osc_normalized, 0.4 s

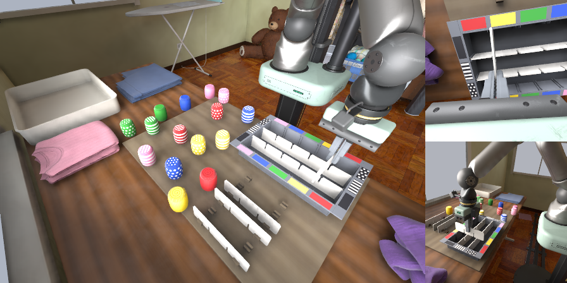R 446 360 112, 0 0 -100, -5 -100 0, 2. Camera 862 387 450, -49 -53 -69, -73 69 -1

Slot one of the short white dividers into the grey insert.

[-0.023, 0.014, -0.053, -0.001, 0.000, 0.059, 1.00]
